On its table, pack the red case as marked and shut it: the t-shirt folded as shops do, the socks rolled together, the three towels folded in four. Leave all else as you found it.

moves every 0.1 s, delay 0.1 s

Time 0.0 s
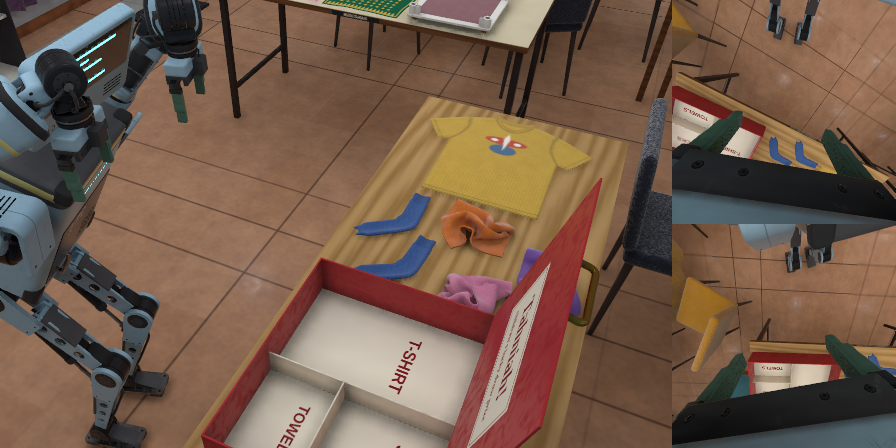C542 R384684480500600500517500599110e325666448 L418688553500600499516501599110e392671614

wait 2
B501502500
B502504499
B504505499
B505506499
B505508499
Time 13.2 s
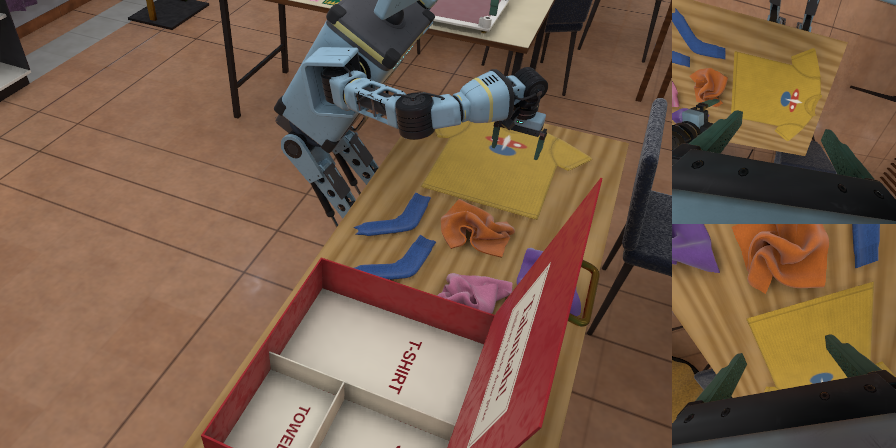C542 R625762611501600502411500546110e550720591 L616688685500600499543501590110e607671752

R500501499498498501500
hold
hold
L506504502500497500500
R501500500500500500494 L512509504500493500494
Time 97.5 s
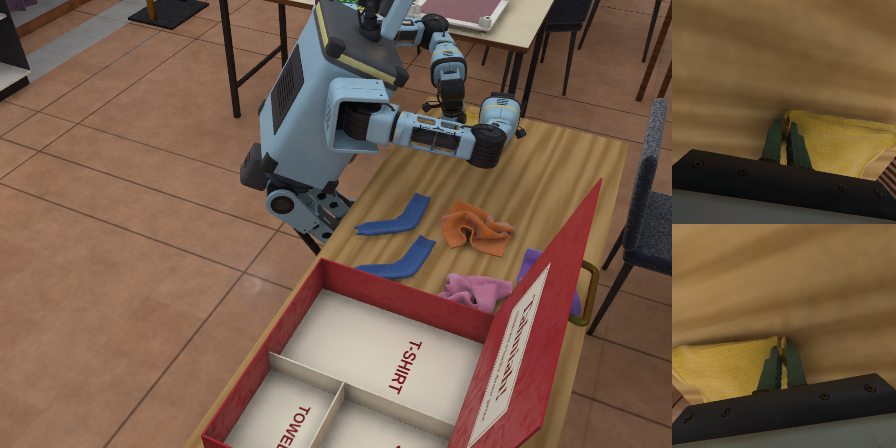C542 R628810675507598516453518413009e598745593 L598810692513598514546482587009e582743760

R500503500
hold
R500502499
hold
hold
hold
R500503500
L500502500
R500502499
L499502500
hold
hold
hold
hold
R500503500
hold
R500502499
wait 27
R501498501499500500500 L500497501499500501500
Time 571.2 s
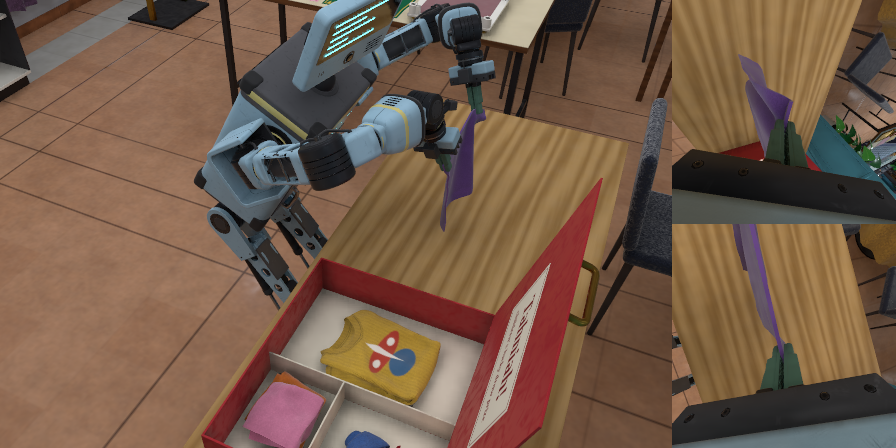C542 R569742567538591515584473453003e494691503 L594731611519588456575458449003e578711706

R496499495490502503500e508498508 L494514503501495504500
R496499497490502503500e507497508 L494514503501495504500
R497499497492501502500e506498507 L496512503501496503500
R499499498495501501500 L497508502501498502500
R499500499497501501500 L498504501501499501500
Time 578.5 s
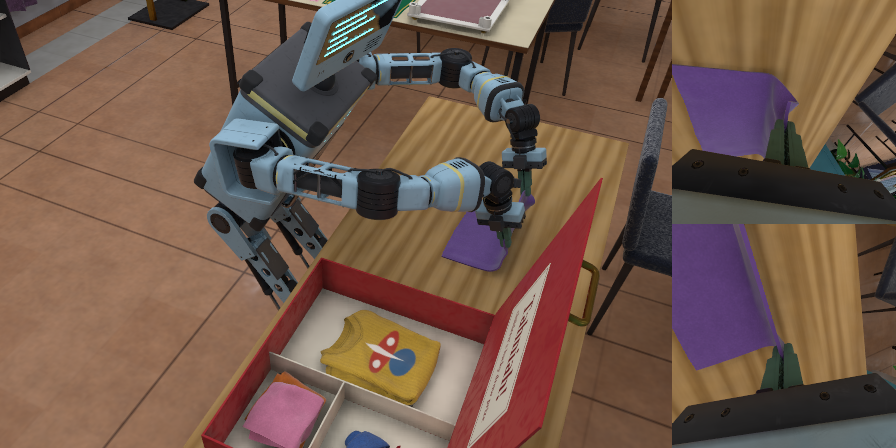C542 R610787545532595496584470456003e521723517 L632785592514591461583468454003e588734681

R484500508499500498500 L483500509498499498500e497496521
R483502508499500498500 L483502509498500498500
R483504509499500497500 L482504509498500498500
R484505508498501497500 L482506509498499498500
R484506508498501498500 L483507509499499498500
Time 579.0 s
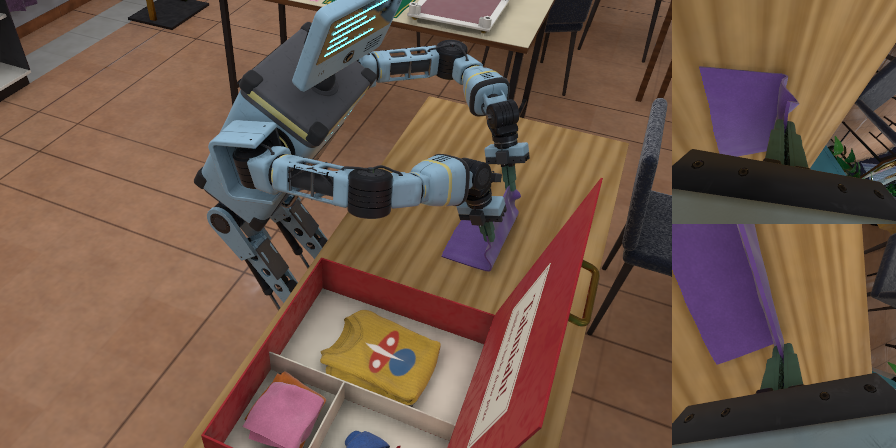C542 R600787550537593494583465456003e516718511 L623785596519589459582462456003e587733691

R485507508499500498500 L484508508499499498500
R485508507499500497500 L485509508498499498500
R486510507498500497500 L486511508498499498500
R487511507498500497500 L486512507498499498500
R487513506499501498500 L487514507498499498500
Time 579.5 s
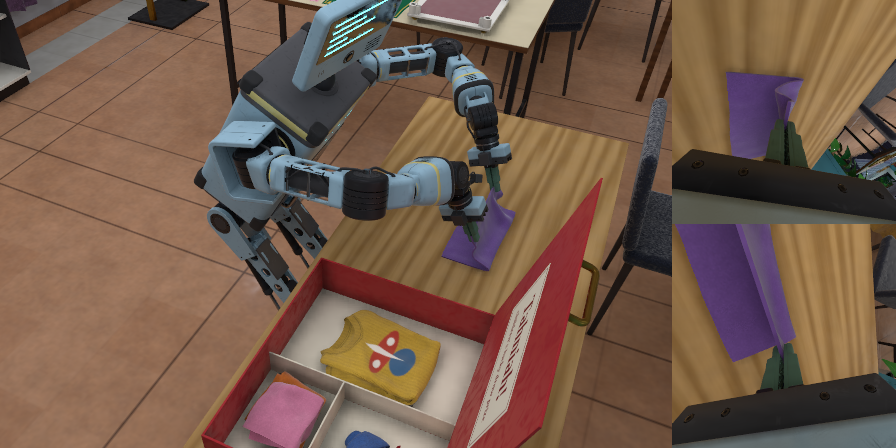C542 R592791554541591491580459457003e514716509 L614790601523587457581458459003e584736699

R487514506499501498500 L488515506498500497500e496504511
R488514506498500497500 L488515506498500497500
R489514506498500497500 L488515506499499498500
R489515505499500497500 L489516506499499498500
R489515505499500497500 L490517505498499498500
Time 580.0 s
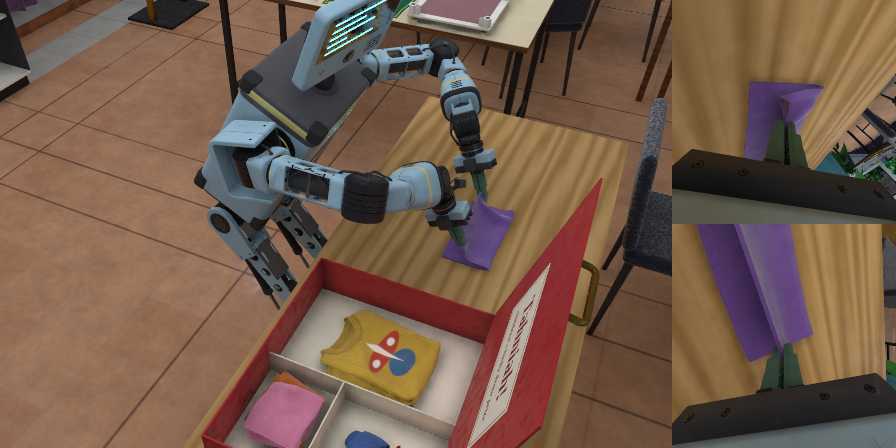C542 R585799557545588489578455457003e514719508 L607798604528584454579453461003e582739704

R490516505498501497500 L492516504498499498500
R493513504e503505502 L494513504499499498500
R495509502499500499500e502501502 L496510503499500498500
Re501502501 L498505501499500499500
hold
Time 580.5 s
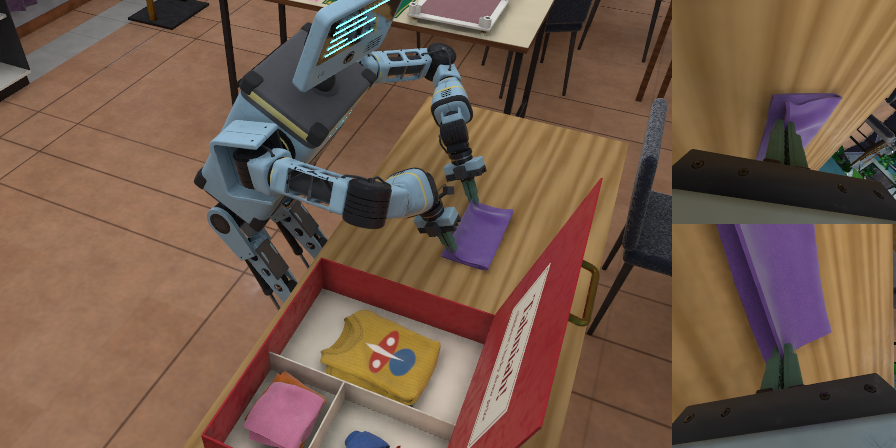C542 R580806559549586487576451458003e515722508 L602806606531582453578449463003e581744707

R500501500
hold
hold
R500501500 L500501500
R500501500499500499510 L500502500500500499510
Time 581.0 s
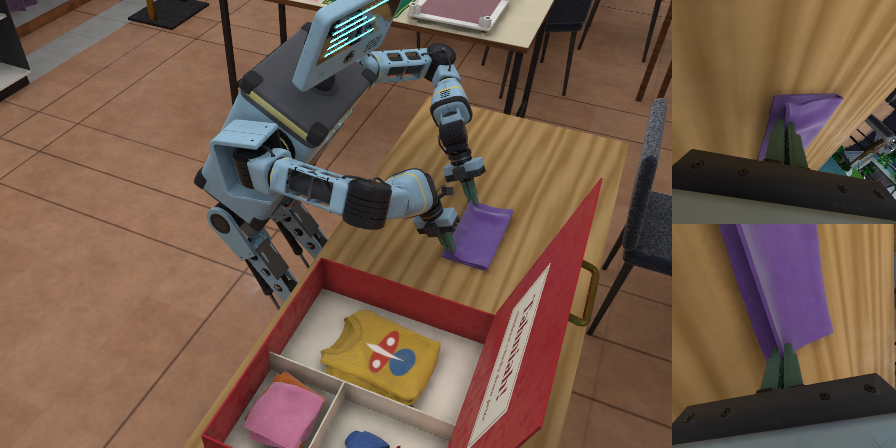C542 R580806560549586487576451458003e515723508 L602806606532582452578449464003e580744707

R500501500499500499507 L500501500500500499507
R500501500500500500500
hold
R500500500500500500510 L500500500500500500511
R499499501 L499500501
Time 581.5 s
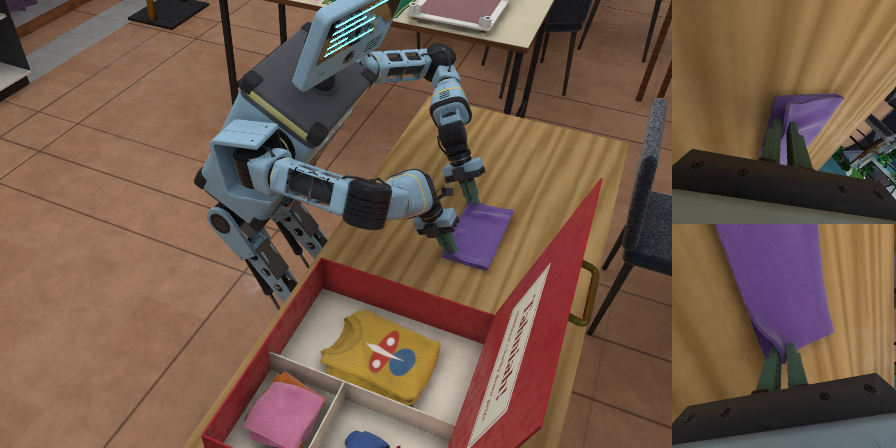C542 R580807559549586486576450458011e516723508 L602807606532582452577448464012e580745707

R498498501500500500504 L498499501500500500503
R497498502 L497498502
R496499502 L495498503
R494499503 L493499503e499497504
R492497504500500500504 L492498504500500500504e499496503
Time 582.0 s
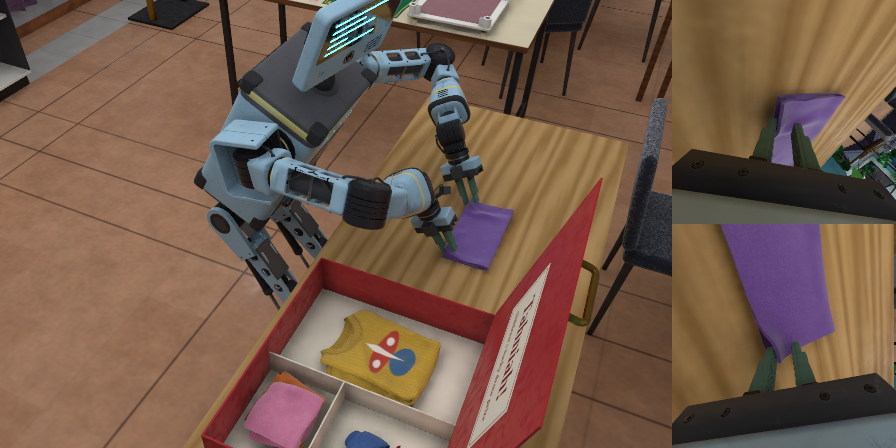C542 R578806560549586486576450458022e515723508 L600806607532582452577448464022e580745708

R490495505 L491495505
R490494505 L490494505
R491490505 L491490504
R493487504 L493487504
R496491502 L496491502
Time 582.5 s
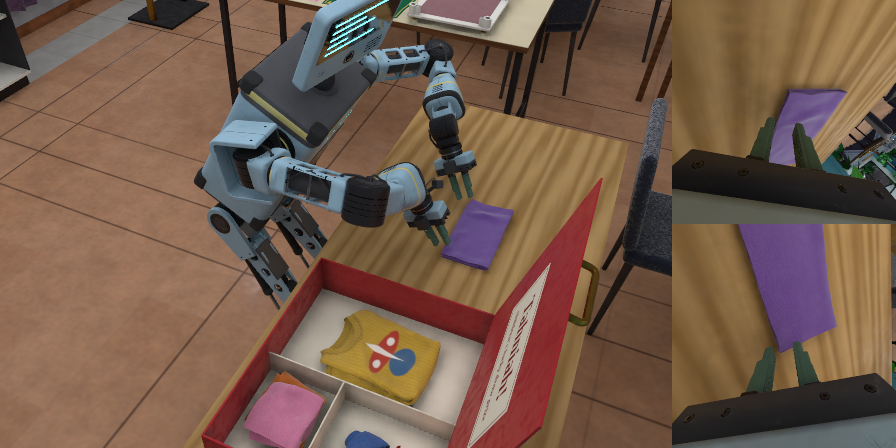C542 R573802563549586487576450458026e514721508 L595802609532582452577448464026e579743711

R499497500500500500503 L499497501500500500503
hold
hold
hold
hold
R501497501501503500500e502496502 L502495501500500501500
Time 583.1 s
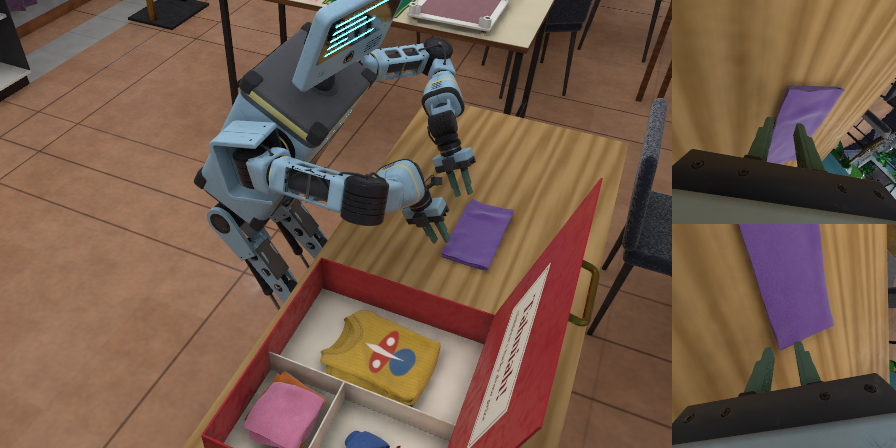C542 R572801563549586487576450458029e514719507 L595800610532582452577448464029e578742712

R502493501503507501504e502495503 L505489504500501501503
R504488502504511501500 L509481509500502500500
R506485503505514500500 L512476512500503499500
R508483504506516500500 L513475514499503499500
R508484505507516500505 L514476515499503499500
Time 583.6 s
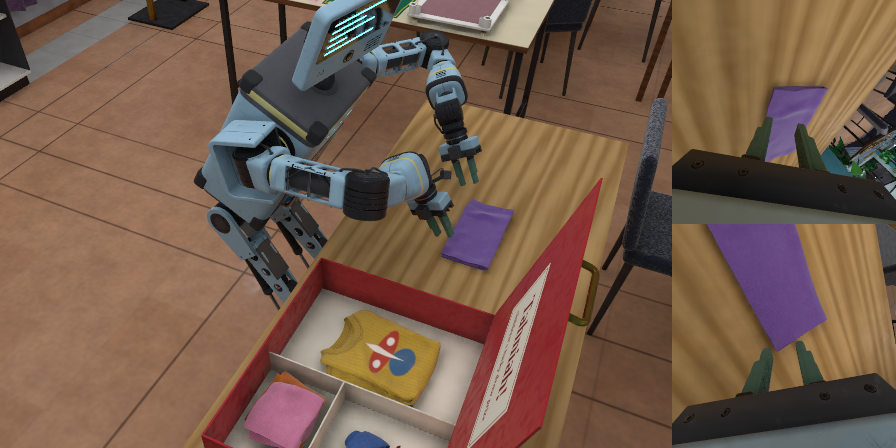C542 R574795564546588484567454441033e515717509 L599791614531582451576448461032e576738716

R508487505506516500500 L515478516501503499500
R509490504506516500503 L516479516502503498503
R510493504506515500500 L516480517502504497500
R510495505506515500500 L517481518502504497500
R511497506506515500500e508501510 L518482520502504497500
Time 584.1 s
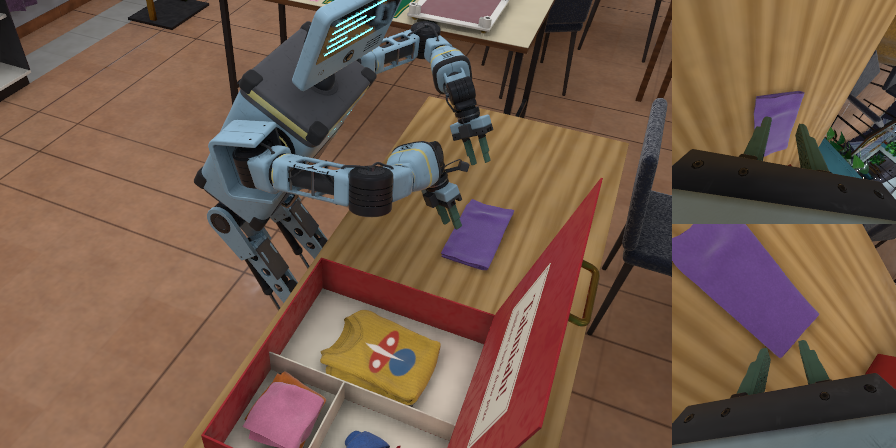C542 R579789567539590482545464419041e517717513 L607779623530581451571446455035e571733724

R513498506506516500503e509501511 L518484520502504497500
R514498506506516500500e509503511 L519485521502504496500
R514498506506515500500 L519487521503504497500e493494509
R515498506506515500500 L515489517502503497500
R515499507506515500504 L511492512501502498500
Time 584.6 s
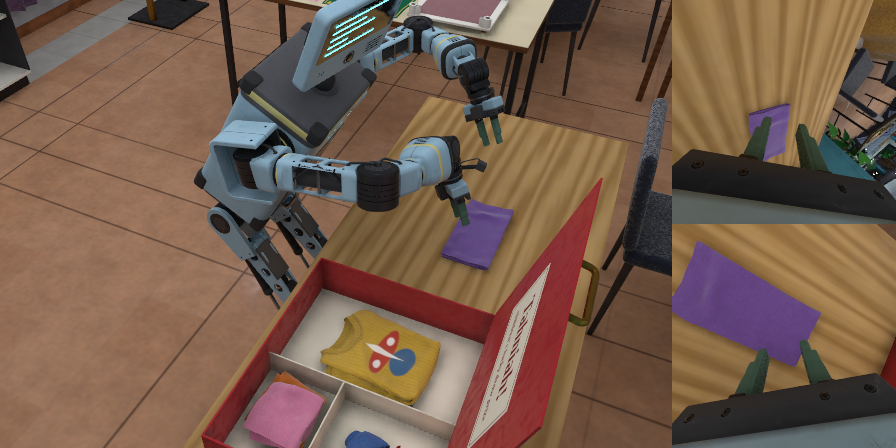C542 R587788570533593482519475405044e522719519 L617771635531582452564444448035e566731730

R515500508506516500500 L506497506
R515499508506516500500
R515499508506515500500
R513500508506515500500
R512504508506516499500
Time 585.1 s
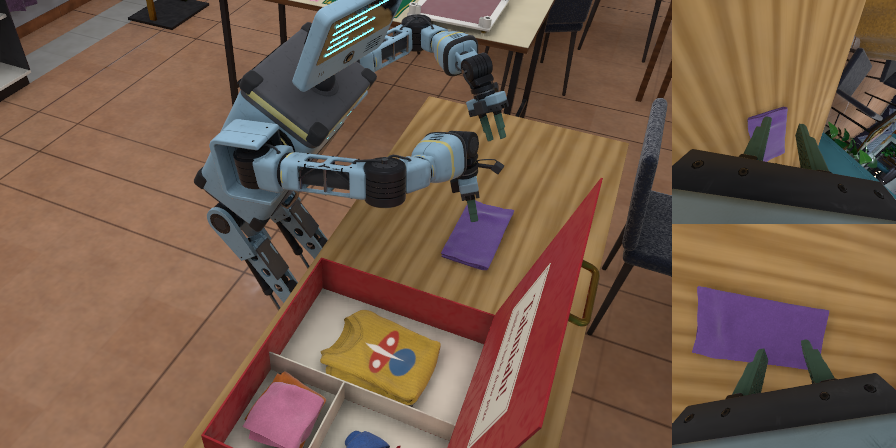C542 R595787575527595485489487401048e526723527 L619770637532582452563444447035e565730731

R512508509506516499503
R511514509506515500500
R510517508506514500500
R508516507504512500500
R505511505503508500500
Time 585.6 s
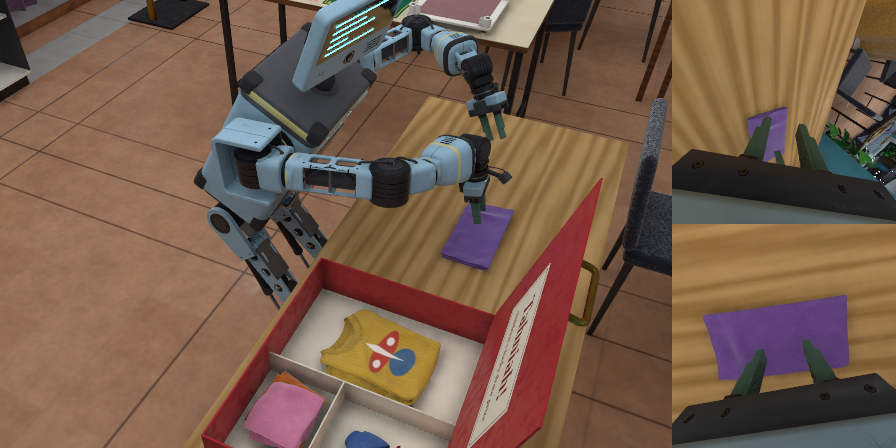C542 R601794579522597489461498408051e530729535 L619770637532582452563444447035e565730731

R502506503502504499500
L500500500
hold
hold
R501504499
R502508499
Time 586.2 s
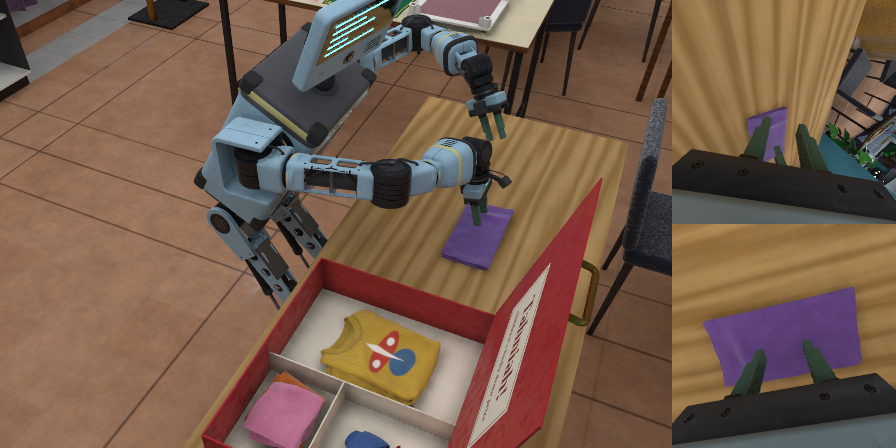C542 R601796581522597490456501410051e530731537 L619770637532582452563444447035e565730731

R502513500
R503517501
R502520501
R501519500
R500515500
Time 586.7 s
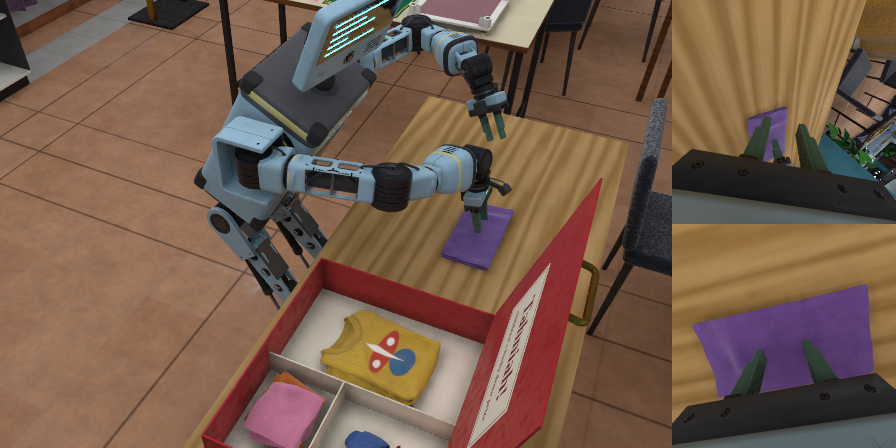C542 R603804581522597490456500410051e531736538 L619770637532582452563444447035e565730731

R500510500
R500505500
hold
R500500500500500500497
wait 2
R500500500500500500496
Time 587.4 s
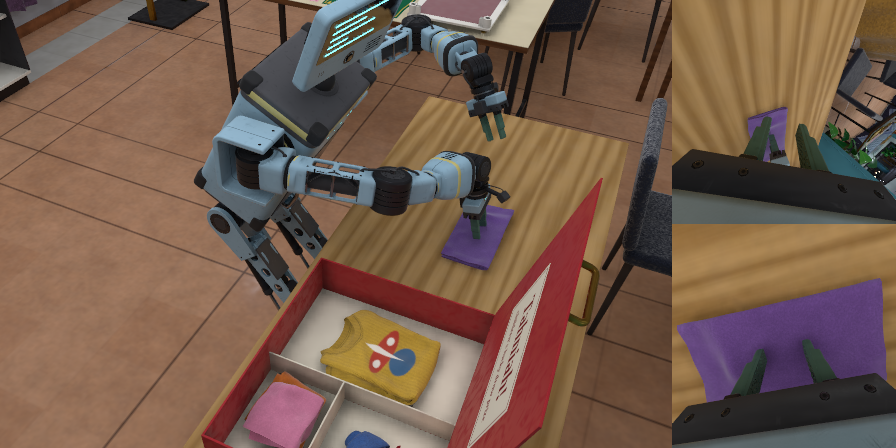C542 R603809581522597490456500410051e531739539 L619770637532582452563444447035e565730731

R500500500500500500509
hold
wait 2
R500501500
R501502500
R501503500
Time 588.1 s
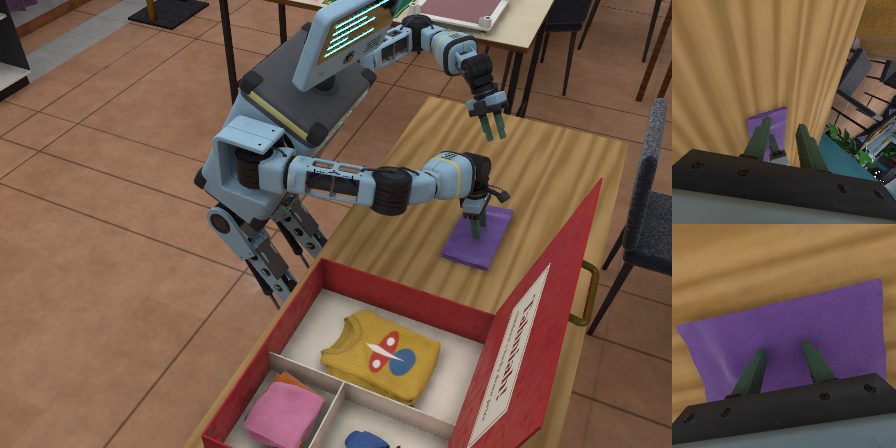C542 R603809581522597490456500410050e531739539 L619770637532582452563444447035e565730731

R501503500
R501503499
hold
hold
R500502500
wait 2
R500502499500500500494
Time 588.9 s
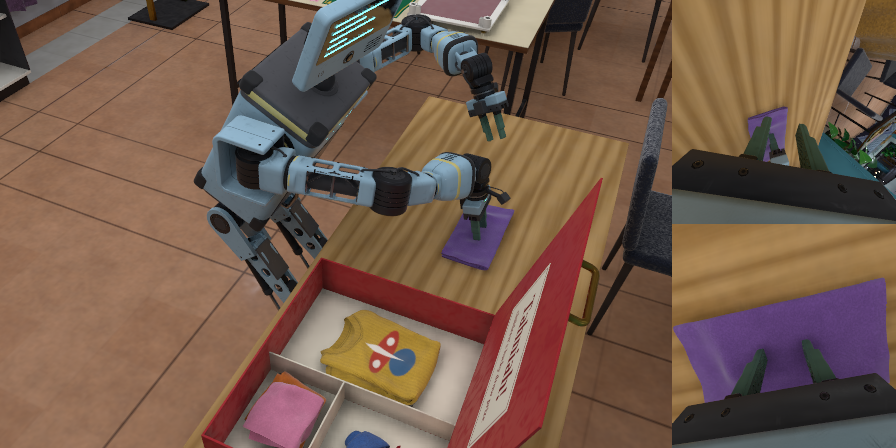C542 R603810581522597490456501410050e531739539 L619770637532582452563444447035e565730731

R500503499
hold
hold
R501503500499500501494
hold
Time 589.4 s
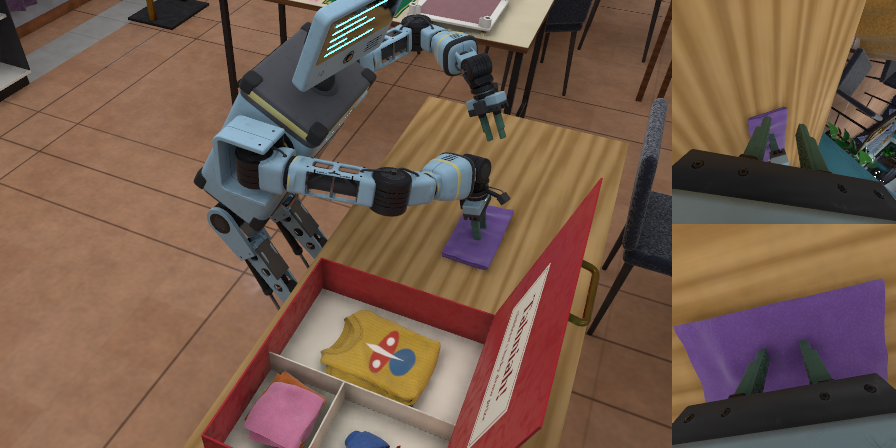C542 R603810580522597490456501410038e531740539 L619770637532582452563444447035e565730731

R500503500500500500500
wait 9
R500504499
hold
R500503500
hold
hold
hold
hold
hold
hold
hold
hold
R500504499
hold
R500503500
hold
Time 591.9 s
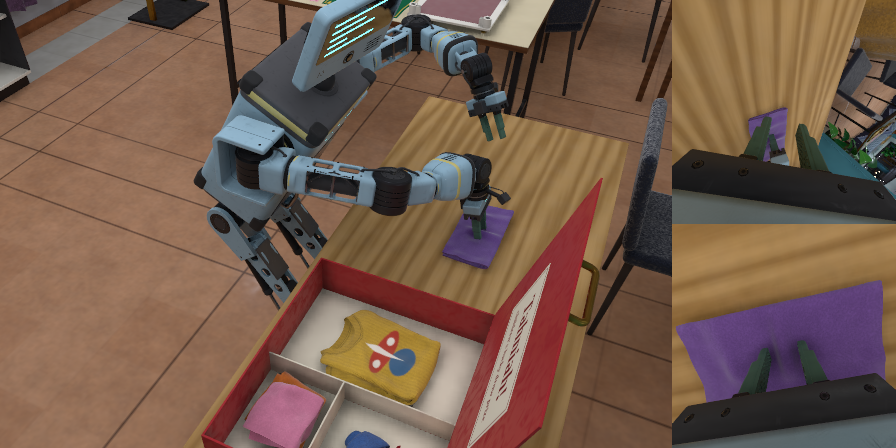C542 R603810580522597490456500410038e531740540 L619770637532582452563444447035e565730731

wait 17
R500504499
hold
R500503500
hold
hold
hold
R500503499500500500493
hold
R500504499
hold
R500503499500500501494
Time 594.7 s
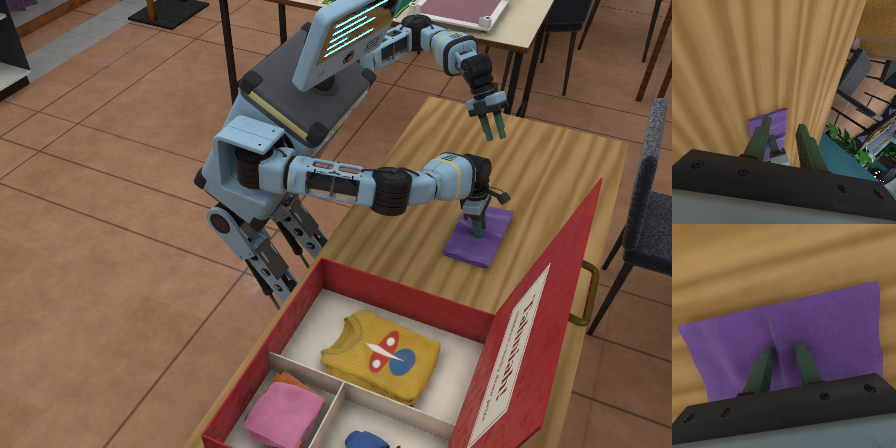C542 R603810581522597490456501410031e531740540 L619770637532582452563444447035e565730731

hold
R500503500500500500497
hold
R500504499500500500496
hold
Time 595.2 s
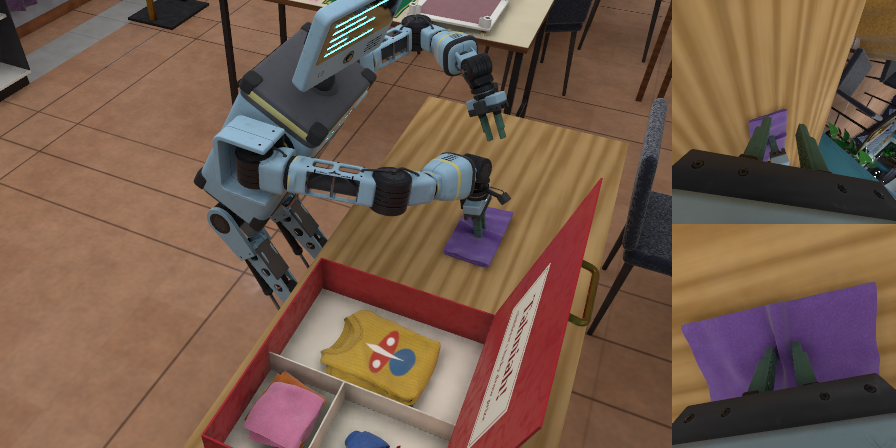C542 R603810580522597490456501410023e531740540 L619770637532582452563444447035e565730731

R500503499
hold
R500503499499500500493
hold
hold
hold
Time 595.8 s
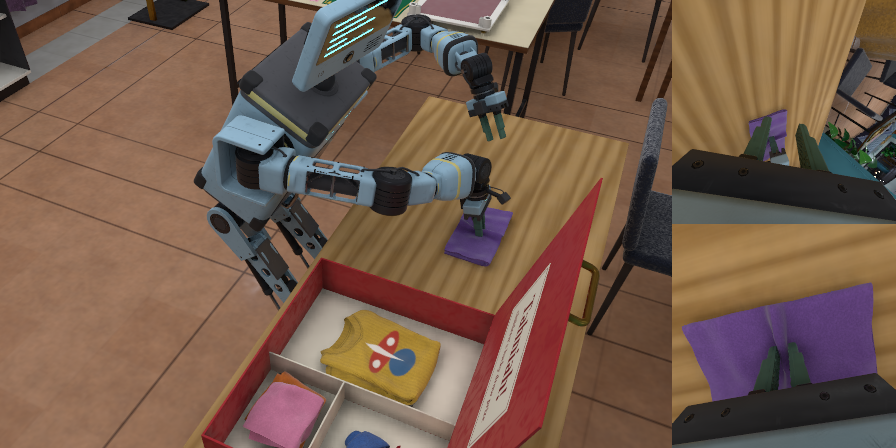C542 R603810580522597489457500410014e531740540 L619770637532582452563444447035e565730731

R500504499500500501494
hold
hold
R500503500
R500503500500500500494
hold
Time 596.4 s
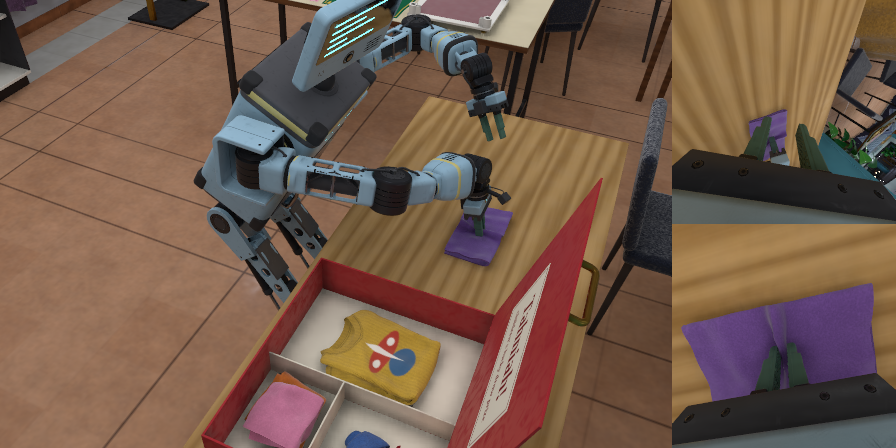C542 R603810580522597490457500410011e531740540 L619770637532582452563444447035e565730731

R500504499500500500495
R500504499500500500495
R499503499
hold
hold
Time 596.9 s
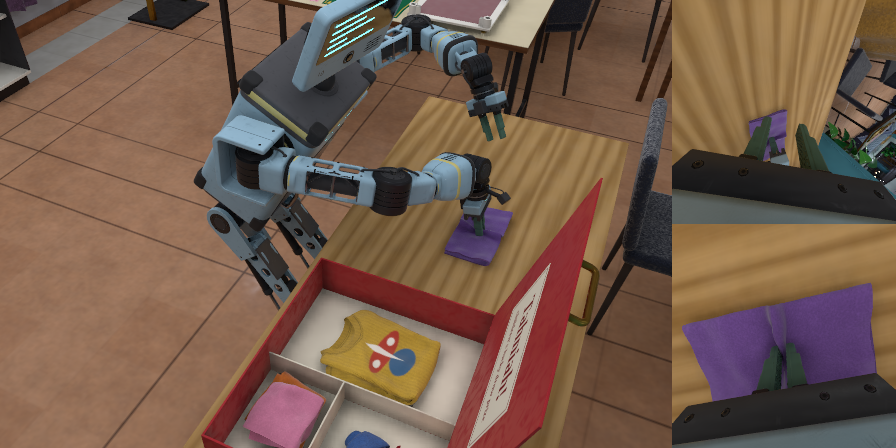C542 R603810580522597490457500410009e531740540 L619770637532582452563444447035e565730731

hold
R500504500
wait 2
R500498499
R500492499
R500484500
